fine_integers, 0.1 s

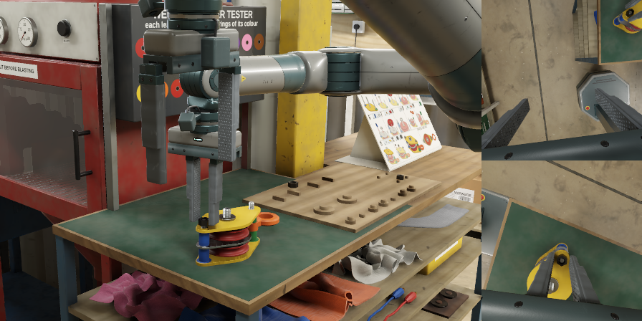R 596 167 96, 0 0 -100, 98 18 0, 29. L 409 418 282, 0 0 -100, 0 -100 0, 128. Base. Camera -68 985 474, 56 -79 -25, -81 -58 2
59614,16683,9557,-20161,-24088,-51,2913,40852,41849,28226,31403,10,-18,12800,0,0,0

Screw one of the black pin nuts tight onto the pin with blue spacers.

59564,16692,9549,-21766,-22663,-30,2905,40843,41849,28225,31412,11,-2,12800,4,-12,2
